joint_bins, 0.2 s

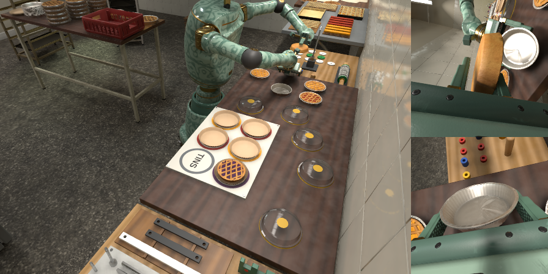R joints 103 25 -106 95 -73 39 -48, 516 50 48, 1 72 -69, 100 0 1, 104. L joints 111 57 -124 90 0 73 129, 527 175 160, 1 -100 -1, 1 1 -100, 33. Torso joints 244. Base. Camera 715 -1460 790, -34 67 -66, 89 45 0

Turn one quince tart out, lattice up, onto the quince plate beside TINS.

125 127 127 127 127 126 127 255 128 128 128 128 128 128 128 70 128 128 128 128
